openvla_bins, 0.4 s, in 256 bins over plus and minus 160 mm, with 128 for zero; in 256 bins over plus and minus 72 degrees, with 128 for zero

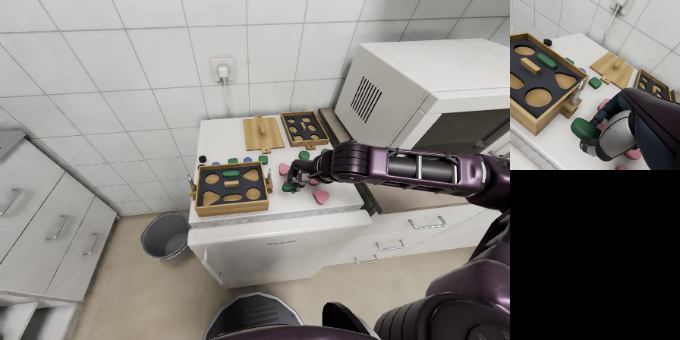R 105 44 522, -23 71 67, -22 -70 68, 9, tips 13 24 104, 13 53 106, 5 38 53, -8 34 48, -18 34 44. Base. Camera 514, 0 -64 -76

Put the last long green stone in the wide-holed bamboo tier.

56 133 120 125 129 129 0 128 128 128 128 128 128 128 128 128 128 128 128 128 129 127 128 128 128
